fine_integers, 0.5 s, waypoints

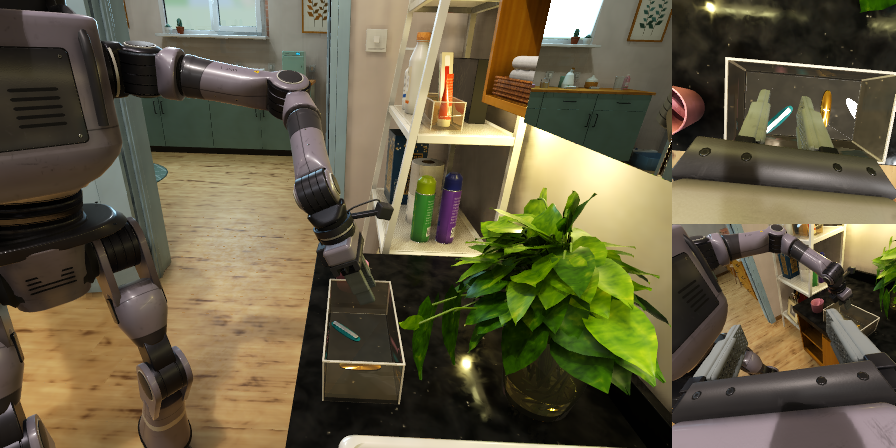R 439 -92 440, -30 93 -21, 95 29 -5, 94. L 545 413 115, 29 32 -90, 64 -76 -6, 34. Camera 917 -22 508, -66 63 -42, 68 73 2
43931,-9208,44044,-11392,-14851,-8600,9400,54527,41285,11509,-27061,-9658,-5770,3363

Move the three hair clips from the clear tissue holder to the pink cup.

43927,-9198,44048,-11392,-14852,-8599,9400,53917,39984,6723,-31176,-2810,-2340,3363
